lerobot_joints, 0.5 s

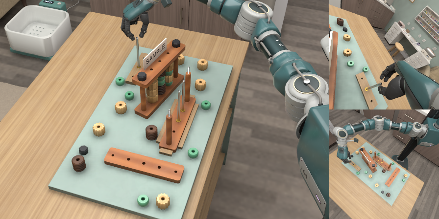R joints 77 91 -66 50 108 -72 -45, 407 -714 179, 0 0 -100, 100 4 0, 17, tips 15 31 125, 24 63 125, 6 63 125, -10 40 66, -21 39 60. Torso joints 624. Base. Camera 553 494 1064, -14 -68 -72, -98 20 0
{"j1.pos": 77.5, "j2.pos": 90.6, "j3.pos": -65.6, "j4.pos": 50.4, "j5.pos": 107.7, "j6.pos": -72.0, "j7.pos": -45.1, "grip.pos": 17, "thumb_x.pos": 14.9, "thumb_y.pos": 31.2, "thumb_z.pos": 124.6, "index_x.pos": 23.8, "index_y.pos": 62.8, "index_z.pos": 125.4, "middle_x.pos": 6.2, "middle_y.pos": 63.1, "middle_z.pos": 125.2, "ring_x.pos": -9.7, "ring_y.pos": 40.2, "ring_z.pos": 65.9, "little_x.pos": -21.3, "little_y.pos": 38.9, "little_z.pos": 59.6, "t1.pos": 624.1, "forward.pos": 0.0, "left.pos": 0.0, "turn_left.pos": 0.0}

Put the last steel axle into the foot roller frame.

{"j1.pos": 73.3, "j2.pos": 91.6, "j3.pos": -69.1, "j4.pos": 51.4, "j5.pos": 113.5, "j6.pos": -66.7, "j7.pos": -47.2, "grip.pos": 0, "thumb_x.pos": 15.0, "thumb_y.pos": 40.9, "thumb_z.pos": 124.6, "index_x.pos": 23.9, "index_y.pos": 52.2, "index_z.pos": 125.6, "middle_x.pos": 6.2, "middle_y.pos": 53.4, "middle_z.pos": 125.3, "ring_x.pos": -9.8, "ring_y.pos": 40.3, "ring_z.pos": 65.8, "little_x.pos": -21.4, "little_y.pos": 39.2, "little_z.pos": 59.3, "t1.pos": 624.1, "forward.pos": -0.1, "left.pos": -0.2, "turn_left.pos": 0.0}
